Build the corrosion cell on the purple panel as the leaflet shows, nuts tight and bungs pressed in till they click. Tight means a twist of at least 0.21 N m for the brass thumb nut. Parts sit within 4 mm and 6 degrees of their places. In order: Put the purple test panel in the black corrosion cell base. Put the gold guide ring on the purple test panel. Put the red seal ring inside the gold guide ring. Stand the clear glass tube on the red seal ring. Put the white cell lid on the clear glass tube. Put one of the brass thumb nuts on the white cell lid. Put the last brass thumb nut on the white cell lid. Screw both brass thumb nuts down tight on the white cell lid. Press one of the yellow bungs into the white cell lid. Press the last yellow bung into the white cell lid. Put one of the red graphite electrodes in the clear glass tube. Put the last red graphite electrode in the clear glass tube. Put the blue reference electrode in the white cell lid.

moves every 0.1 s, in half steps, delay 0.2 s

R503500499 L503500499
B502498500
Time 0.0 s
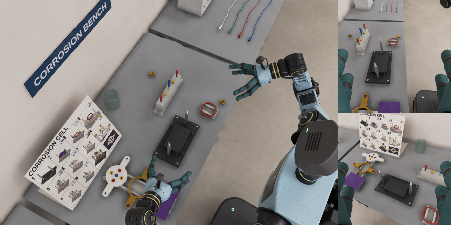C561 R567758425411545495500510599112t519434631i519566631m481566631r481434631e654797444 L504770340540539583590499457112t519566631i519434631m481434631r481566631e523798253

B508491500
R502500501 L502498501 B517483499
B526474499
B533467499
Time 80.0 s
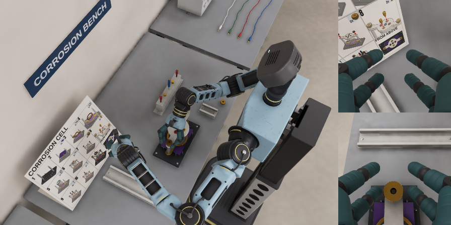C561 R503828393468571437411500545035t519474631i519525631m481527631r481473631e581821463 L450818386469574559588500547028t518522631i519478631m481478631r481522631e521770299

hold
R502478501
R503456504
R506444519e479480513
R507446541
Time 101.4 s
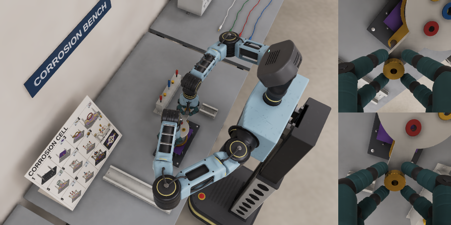C561 R526831437500600500400500504015t518484631i519516631m481516631r481485631e573784497 L505831395501600500593500537015t519516631i519484631m481485631r481516631e502766319

R504498502500360500500 L504498500500360500500
R504500500498360499500 L503500499502360501500
R502498501498362499500 L503498499502360501500
R502498501500362500500 L503498499499360502500
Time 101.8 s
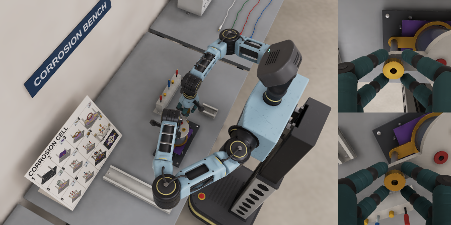C561 R526831437500600500430500428015t518484631i519516631m481516631r481485631e572781497 L505831395500600500535500594015t519516631i519484631m481485631r481516631e502765320

R502498501500360500500e497482501 L504498502500358500500e500496504
R504500500500360500500 L504500502500358500500
R504500500500360500500 L504500502500358500500
R503498499500360500500 L503498499500360500500
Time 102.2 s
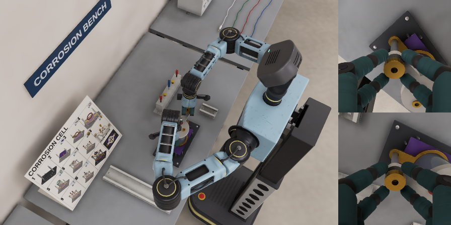C561 R526831437500600500505500400015t518484631i519516631m481516631r481485631e572779498 L505831395500600500454500589015t519516631i519484631m481485631r481516631e502766319

R502498501500360500500 L503498499500360500500
R502498501500360500500 L503498499500360500500e500500504
R504500502499360502500 L502500501500360500500
R504500502499360502500 L504498502500360500500
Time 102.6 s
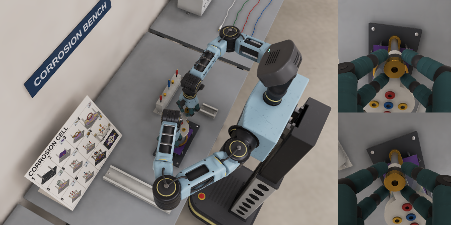C561 R526831437501600500577500436015t518484631i519516631m481516631r481485631e572777498 L505831395500600500403500526015t519516631i519484631m481485631r481516631e502766319

R504500500500360500500t500506500i500496501m500494500r500506500e499486502 L504498502500358500500t500495500i500506500m500505500r500495500
R503498499500362500500 L504498500500358500500
R503498499500368500500t500506500i500495500e496490498 L503500499500366500500t500495500i500506500m500505500r500495500e498496504
R502498501500406500500t500506500i500494500m500494500r500506500 L502500501500406500500t500494500i500506500m500505500r500495500
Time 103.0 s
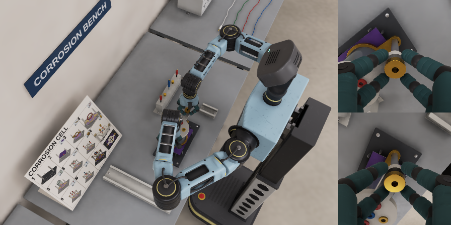C561 R526831437500600500599500514014t518485631i519515631m481515631r481486631e572775498 L505831395500600500416500445014t519515631i519485631m481485631r481515631e502766319

Rt500506500i500494500m500494500r500506500 L502498501500450500500t500495500i500506500m500505500r500495500
Ri500494500m500494500r500503500 Lm500505500r500495500
Rt500507497i500491496m500491496r500510496 Lt500500499m500501500r500495500
Rt500519489i500473483m500473483r500528482 Lt500486493i500520489m500519490r500481490
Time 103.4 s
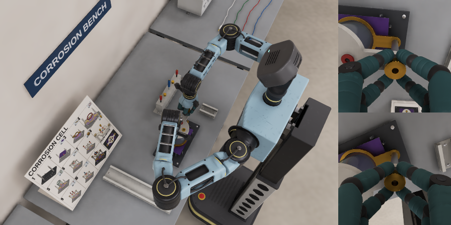C561 R526831436500600500573499568000t519493632i519509632m481509632r481491632e571774498 L505831395500600500463500407001t519509632i519492632m481491631r481510631e502766320

Rt500528479i500460466m500460465r500541465 Lt500475485i500535474m500534476r500466476
Rt500530476i500458460m500459460r500543459 Lt500475485i500535473m500534475r500467475
R504498502499508502500i500458461m500460462r500543460 L504498502500508500500t499473481i500538467m500538468r500464469
R502496501499546502500t499526480m500464465 L502498501500546500500t499474483i500537469m500537470r500465471
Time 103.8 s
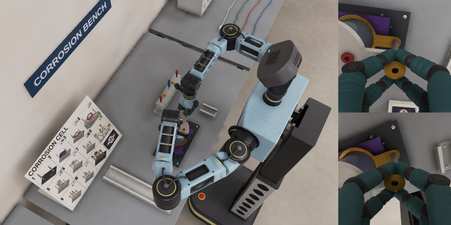C561 R526832436501600500573499569000t519497630i519506631m481504630r481494631e571774498 L505831395500600500464500407000t519506630i519496631m481494631r481505630e502766319

R502496501500590500500m500464466 L502498501500590500500t499478487i500533475m500532476r500470477
R502498501500622500500e500502500 L503498499500624500500
R502498501500636500500r500543459 L502498501500638500500t499476485i500536470m500536472r500466473
R501498503500638500500 L502498501500640500500t499473482i500539465m500539467r500463468
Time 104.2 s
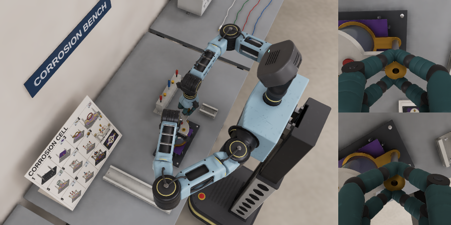C561 R526832436500600500586500551000t520500628i519506631m481500628r481494631e572775498 L505831395501600500445500417000t519505629i519496631m481495630r481504630e502766319

R503498504500640500500 L502498501499640502500t499471478i500542459m500541461r500461462e499492502
R504498502500640500500t498523482 L502498501499640502500r500461463
R504498502500640500500t498523483i500458460r500544458 L501498503500642500500
R504498502500640500500 L501496503500642500500t499471479
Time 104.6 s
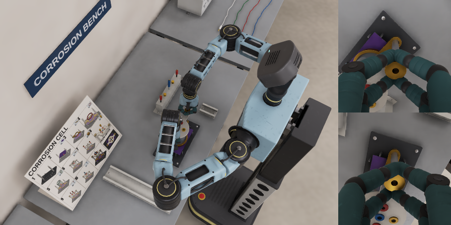C561 R526832436500600500596500473000t520502627i519506631m481501628r481493632e572776498 L505832395501600500401501483000t519505629i519496631m481495630r481504630e502766319

R504498502500640500500e499506497 L501496503500642500500
R504498502500640500500 L503496504500642500500
R504498502500640500500 L503496504500640500500
R504498502500640500500i500456459 L503496504502640501500e501496503
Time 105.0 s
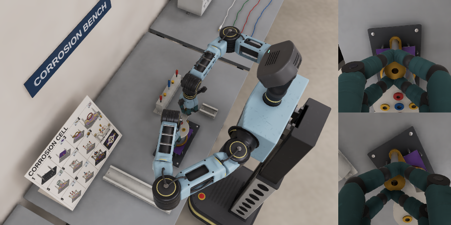C561 R526832436500600500545500411000t520502627i519508632m481499627r481494632e572778498 L505832395501600500422501562000t519504629i519496631m481495630r481504630e502766320

R504498502500640500500 L503496504502642501500
R504498502500640500500 L503496504502642501500
R504498502500640500500r500545457 L503496504500642500500
R504498502500640500500m500466468e501510498 L503496504500640500500
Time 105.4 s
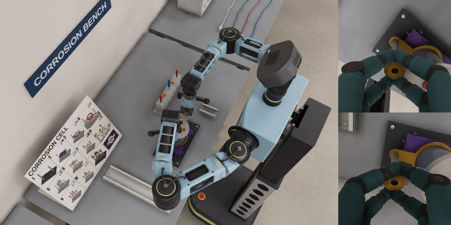C561 R526832436500600500465500406000t520502627i519509632m481499627r481493632e572780498 L505832395500600500493500600000t519504629i519496631m481495630r481504630e502766320

R504498502500640500500 L504496505500640500500e499494502
R504498502499640502500 L504496505500642500500m500540462r500463465
R504498502501640503500 L504496505500642500500
R504496502502638501500 L505496503500642500500
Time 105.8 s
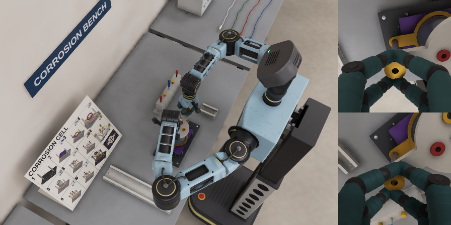C561 R526832437501600500412501453000t520502627i519509632m481499627r481492633e572782497 L505832394500600499562500579000t519504629i519496631m481495630r481502629e502766320

R504498500500638500500 L505496503501642498500
R504498500500640500500 L505496503501642498500e501494503
R504498500500640500500e501516494 L505496503500642500500
R503496499502640501500 L505496503500640500500
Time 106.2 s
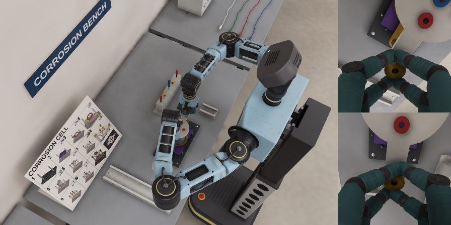C561 R526832437501600500409501542000t520502627i519509632m481499627r481492633e573785497 L505832395500600500600500496000t519504629i519496631m481495630r481501628e502766320

R502496501502640501500t499522483i500456459r500545458 L505496503500640500500t499472480i500541461m500541462r500465467
R502498501502640501500t499514490i500464472m500475480r500537471 L504496502500642500500t499480487i500533473m500533474r500473478
R502498501502632501500t499497500i500486491m500497497r500514490 L504496502500634500500t499496497i500510492m500511492r500496496
R502496501502594501500t499484505i500505499m500514504r500495498e500510496 L504496502500596500500t499509502i500491500m500493500r500514504
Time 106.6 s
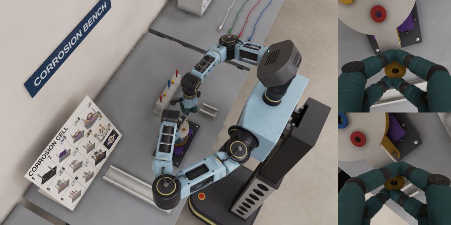C561 R526832437501600500470500595000t520502626i519509632m481499627r481492633e573789496 L505832395500600500565500424000t519504629i519496631m481495631r481500627e502765320

R502496501500550500500t499484504i500507499m500516504r500493498 Lt499510502i500489501m500491500r500515504
Rt499487504m500514504 Li500490501m500489502r500515504
Rt499494501m500511502 Lt500506501i500493501r500512503
Rm500505501 Lt500502500i500497500m500497500r500506501
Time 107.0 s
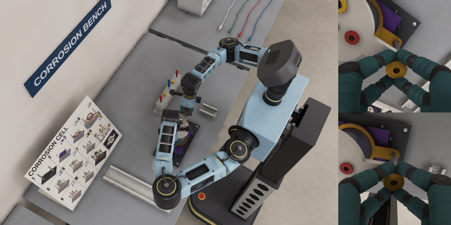C561 R526831437501600500530500595004t519490630i519511631m481507629r481489631e574791495 L505831395500600500508500400004t519511630i519491630m481491630r481507629e502765319

R504500500m500501500 Lm500499500r500501500
R504500500499474502500m500499500 L504498500500476500500
R504500500499432502500 L504498500500432500500r500498500
R502498501500392500500 L504498500500390500500e499496506
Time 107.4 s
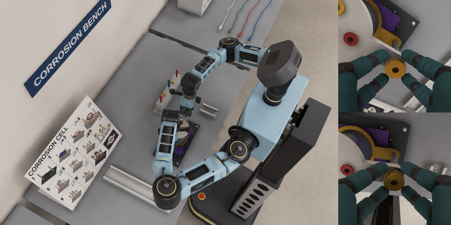C561 R526831437501600500532500595015t518484631i519515631m481517631r481485631e574791495 L505831395500600500507500400015t518516631i519484631m481484631r481517631e502765319

R502498501500370500500 L503500499500368500500
R502498501500362500500 L502500501500360500500
R504500502499360502500 L502500501500360500500
R504500500500360500500e498476508 L502498501500358500500
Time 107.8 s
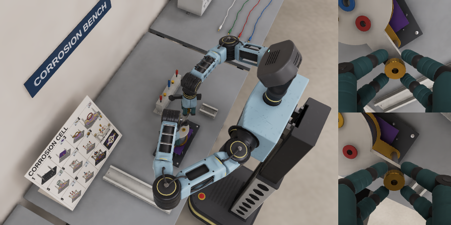C561 R526831437501600500481500598015t518484631i519515631m481516631r481484631e573789495 L505831395500600500556500417015t518516631i519484631m481484631r481516631e502765319

R504498500500360500500 L504498500499360502500
R503498499498360499500 L504498500499358502500e498496504
R502498501498360499500 L504498500500360500500
R502498501498360499500 L502498501500360500500
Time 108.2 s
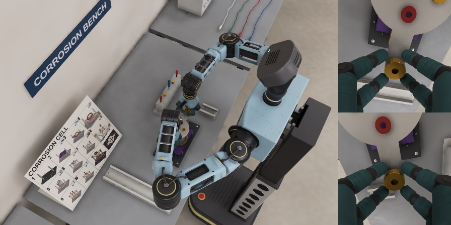C561 R526832437500600500420500561015t518484631i519515631m481516631r481484631e573785496 L505831395500600500597500475015t518516631i519484631m481484631r481515631e502765320

R502498501500360500500 L502498501500360500500
R503500499500362500500 L503500499499358502500
R502498501500362500500e498480504 L503500499499358502500e501498503
R504500502500360500500 L504498500501358503500
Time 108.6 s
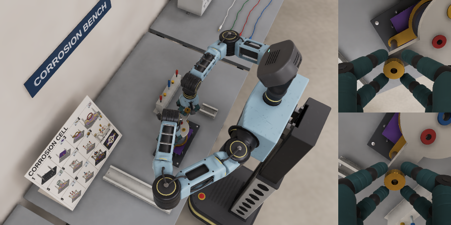C561 R526831437501600500404501472015t518484631i519515631m481516631r481484631e572783497 L505831395501600500577500563015t518516631i519484631m481484631r481515631e502766320

R504498502500360500500 L504498502502360501500
R504498500498360499500 L504498502500360500500
R503498499498360499500 L502498501500360500500e499498502
R502500501500360500500 L503498499500360500500
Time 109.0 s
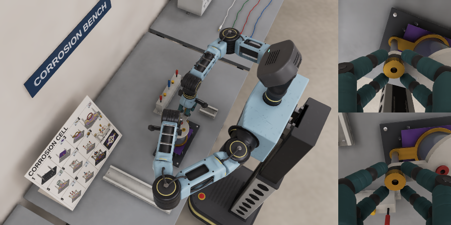C561 R526831437500600500456500410015t518484631i519515631m481516631r481484631e572780498 L505831395500600500504500600015t518516631i519484631m481484631r481515631e502766319

R502500501500362500500 L503498499499358502500
R504498502500362500500e497484501 L504500500500358500500
R504498500500360500500 L504500502500358500500
R504498500499360502500 L502498501500360500500e499498502
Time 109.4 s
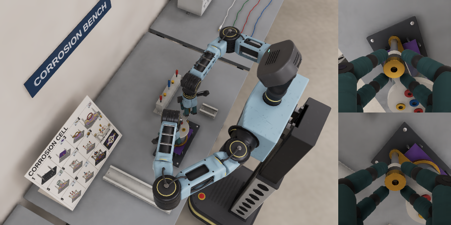C561 R526831437501600500536500407015t518484631i519515631m481516631r481484631e572778498 L505831395500600500429500570015t518516631i519484631m481484631r481515631e502766319

R503498499499360502500 L502498501500360500500
R502500501500360500500 L502498501500360500500
R502500501500360500500 L504500502500358500500
R502500501500360500500t500504500i500495500m500495500r500504500 L503500499500358500500t500495500i500505500m500505500r500494500
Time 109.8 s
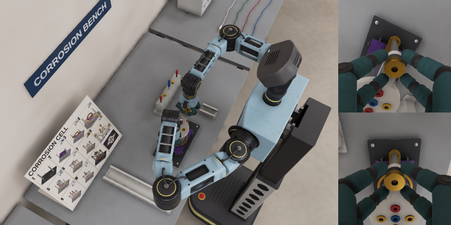C561 R526831437500600500593500463015t518484631i519515631m481516631r481484631e572776498 L505831395500600500400500495015t518516631i519484631m481484631r481515631e502766319

R504498500500360500500e499488502 L503500499500360500500e497498505
R504498500499386502500t500504500m500495500 L503498499500384500500t500495500m500505500r500494500
R504498500499430502500t500504500i500495500m500495500r500504500 L504498502500428500500t500495500i500505500m500505500r500494500
Rt500504500i500495500m500495500r500504500 Lt500497500i500505500m500505500r500494500
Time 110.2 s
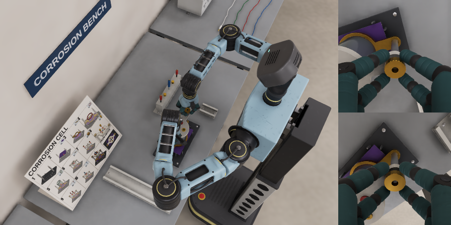C561 R526831437501600500590499544010t518487631i519513631m481513631r481487631e571775498 L505832395500600500437500422009t518512631i519487631m481487631r481512631e502767319

R502500501500492500500t500504500i500495500m500495500 L504498502t500501500m500505500r500499500
Rt500499500i500500499m500495500r500504501 Li500505500m500505500
Rt500501500i500498499m500498499r500501500 Lt500486494i500518491m500518491r500480490
Rt500513494i500480490m500480489r500518491 Lt500474486i500532477m500532477r500464475
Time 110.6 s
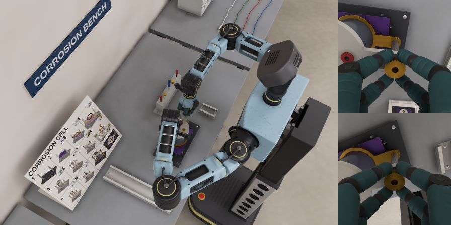C561 R526831436500600500572500569002t518490631i519509631m481509632r481490631e571774498 L505831395500600500465500406003t519510632i519491631m481492631r481508632e502766319

Rt500525485i500464475m500464473r500534475 Lt500475485i500532475m500531475r500464473
Rt500527482i500461469m500461468r500538469 Lt500478486i500531476m500531476r500464473
Rt500526481i500461465m500461465r500539466 L503498499t499480487i500531475m500530476r500464472
R502496501t500525482i500460462m500463465r500538465 Lt499479487i500533473m500532474r500462469
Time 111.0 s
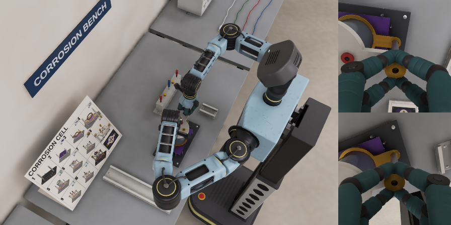C561 R526832437500600500572500569000t519495629i519505630m481504630r481494630e571774498 L505832395500600500465500406000t519503628i519497629m481498629r481505631e502766319

hold
Rt499524482r500539464 Li500534472
hold
Ri500459461r500540463
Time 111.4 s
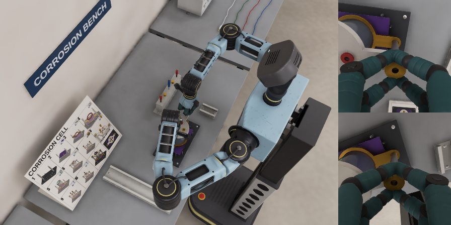C561 R526832437500600500572500569000t520498627i519504630m481500628r481495630e571774498 L505832395500600500464500407000t520501627i519496630m481499628r481505631e502766319

R502498501500508500500t499522484 L502498501500508500500t499482489i500533474m500528478r500464471
R502498501500546500500 L504498502500546500500t499483490i500532476m500527480r500465473
R502498501500590500500 L502498501500590500500
R502498501500622500500i500459460r500541462 L503498499500624500500i500533475m500527479r500463471
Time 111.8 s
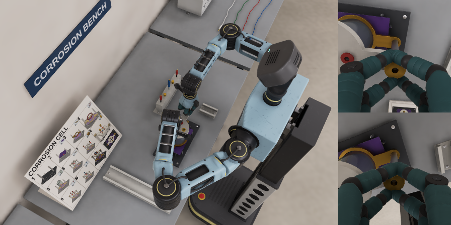C561 R526832437500600500573500569000t519499626i519505631m481500628r481494630e571774498 L505832395500600500463500407000t520501627i519495630m481499628r481506632e502766319

R502498501500636500500e500504500 L503500499500636500500t499481487i500536469m500531474r500459466e497498501
R501498503502640501500m500466467 L502500501500640500500t499479485i500540464m500532471r500458462
R501498503502640501500r500541461 L502498501500640500500t499477483i500542460m500534467r500456457
R501498503502640501500i500457459 L502498501500642500500
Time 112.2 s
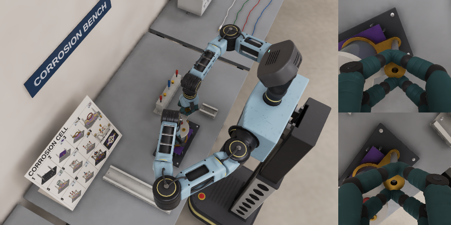C561 R526832436501600500599499515000t519499626i519506631m481499627r481493631e572775498 L505832395500600500416500445000t520500627i519493631m481500627r481506632e502767319

R501498503500640500500 L504498502500642500500e499496502
R501498503500640500500 L504498502500642500500i500543459m500534468
R503498504500640500500 L502498501500640500500
R503498504500640500500r500543460e502508501 L502498501500640500500
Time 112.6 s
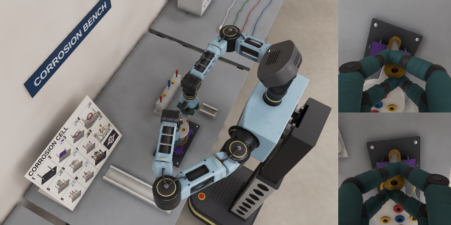C561 R526832436500600500578500437000t519500626i519506631m481499627r481492631e572777498 L505832395501600500403501525000t520500626i519493631m481501627r481507632e502766319

R503496504500640500500 L502498501502640501500r500454456e502496501
R503496504500640500500 L502498501502642501500
R503496504502640501500 L502498501502642501500
R504496502502642501500 L504498502500642500500
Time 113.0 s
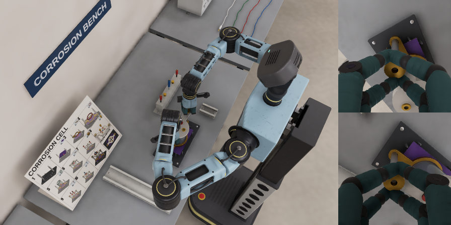C561 R526832436501600500506500400000t519500626i519506631m481498627r481491632e572778498 L505832395501600499453501588000t520500626i519493631m481501627r481508632e502766320

R504496502502640501500 L504498502500640500500
R504496502500640500500 L504498502500640500500e501494503
R505496503500640500500e501512498 L504498502500640500500
R505496503500640500500 L504498502500642500500
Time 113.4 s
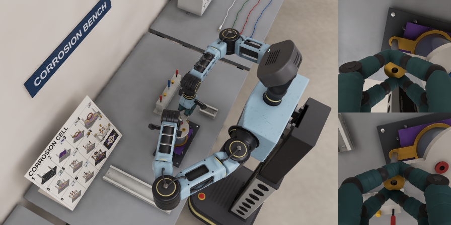C561 R526832436501600500431501428000t519500626i519506631m481498627r481491632e572781497 L505832395500600500535500594000t520500626i519493631m481501627r481508633e502766319

R504496502502640501500 L504498502500642500500
R504496502502640501500 L504498502500642500500
R504496500502640501500 L504498502500642500500
R504496500501640503500e502514496 L504498502500642500500
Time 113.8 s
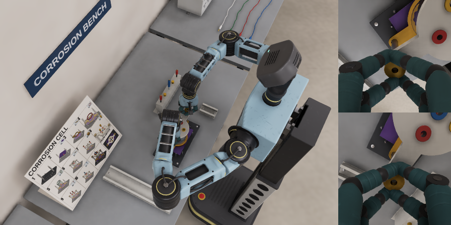C561 R526832437501600500400501503000t519500626i519506631m481498627r481491632e572783497 L505832395500600500593500537000t520500626i519493631m481501627r481508633e502765320

R504496500501640503500 L504498502500640500500
R504496500500640500500 L504498502500640500500
R504496500500640500500t499521485m500467468r500543460 L504498502500640500500t499479485i500543460m500533469r500454457e499494506
R503496499500640500500t499514491i500466472m500476480r500535472 L504498502498642499500t499486491i500535473m500525480r500463470
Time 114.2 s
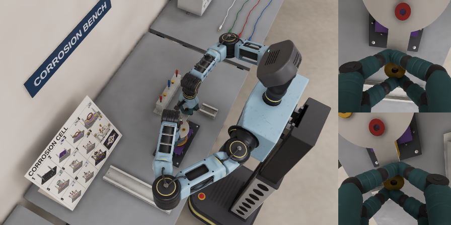C561 R526832437500600500434500575000t519500626i519506631m481498627r481491632e573786496 L505832395500600500590500456000t520500626i519493631m481501627r481508633e502765319

R503496499502632501500t499498501i500488491m500497497r500514491 L504498502498634499500t499502500i500513491m500503497r500486490
R503496499500594500500t499486505i500507499m500515504r500496499 L504498500500596500500t499514505i500494499m500486504r500505498
Rt499486505i500508500m500516505r500494500e498502499 L504498500500550500500t499515505i500491500m500484504r500507498
Rt499486504i500512502m500514504r500494500 Lt499515505i500489502m500484505r500508500
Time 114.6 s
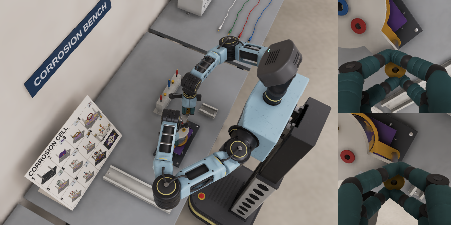C561 R526832437500600500510500599000t519499626i519507631m481499627r481491632e574790495 L505832395500600500529500404000t519500626i519494631m481501627r481509632e502765320

R504500502502504501500t500493502i500509502m500511503 Lt499510502m500487503r500507500
Rt500498501i500504501m500504501 Lt500503501i500497501m500492502r500503501
Rt500501500i500501500m500501500 Lt500499500m500498501
Lm500501500
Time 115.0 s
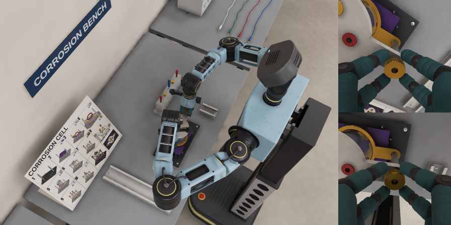C561 R526831436500600500532500595015t518484631i519515631m481515631r481485631e574791495 L505832395500600500507500400015t518516631i519485631m481485631r481515631e502765319

R503498499500474500500 L503498499500476500500
R503498499500430500500 L503498499500432500500e500494500
R502498501500390500500 L502498501500390500500m500501500
R504498502500370500500 L504498502500368500500
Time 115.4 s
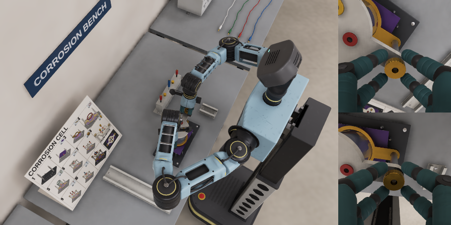C561 R526831437500600500529500596015t519484631i519516631m481516631r481485631e573791495 L505832395500600500510500401015t518516631i519484631m481483631r481516631e502765319

R504498502498362499500 L504498502500360500500
R504500502498360499500e498474508 L504498502500360500500
R502500501498360499500 L503498499499360502500
R502498501500360500500 L503498499499360502500
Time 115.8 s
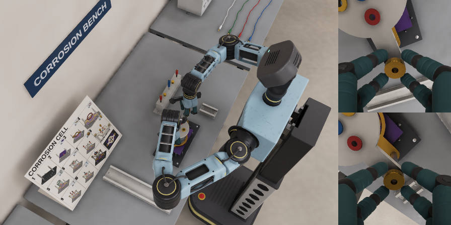C561 R526831437500600500461500592015t519484631i519516631m481516631r481485631e573788496 L505831395500600500572499430015t518516631i519484631m481484631r481516631e502765320

R503498499500360500500 L503500499501358503500
R503498499499360502500 L503500499502358501500e502498501
R504500500498362499500 L504500500502358501500
R504500502498362499500 L504498502500360500500
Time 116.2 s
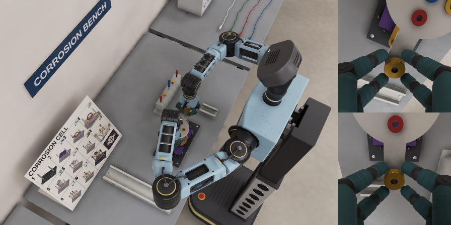C561 R526831437500600501406500533015t519484631i519516631m481516631r481485631e572784497 L505831395500600499600500506015t518516631i519484631m481484631r481516631e502766320

R504498502500360500500 L504498502500360500500
R502498501500360500500 L502498501500360500500
R503498499500360500500e496480503 L503498499499360502500e496498503
R503500499500360500500 L503498499499360502500
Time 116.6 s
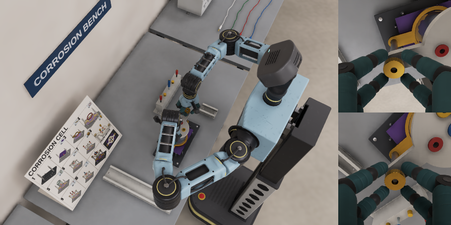C561 R526831437500600500412500453015t519484631i519516631m481516631r481485631e572782497 L505832395500600500562500578015t518516631i519484631m481484631r481516631e502766319

R502498501500360500500 L504498500499358502500
R504500502500360500500 L504498502500358500500
R504498502500360500500 L502500501500360500500
R504498500500360500500 L502500501500360500500e499500502
